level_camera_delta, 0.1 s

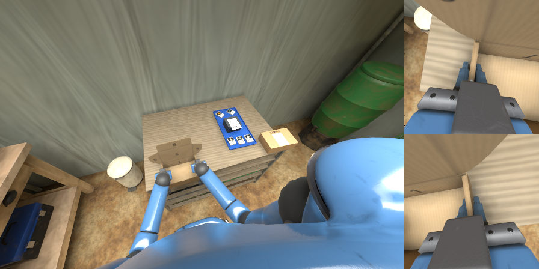R -36 865 415, -16 83 54, 96 0 30, 13. L -254 864 351, -25 82 51, 95 12 28, 17. Base. Head -17 52. Camera 1691, 0 79 62, 100 0 0

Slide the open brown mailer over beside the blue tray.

R501504501502499501487 L500514500500499506498 B500500500
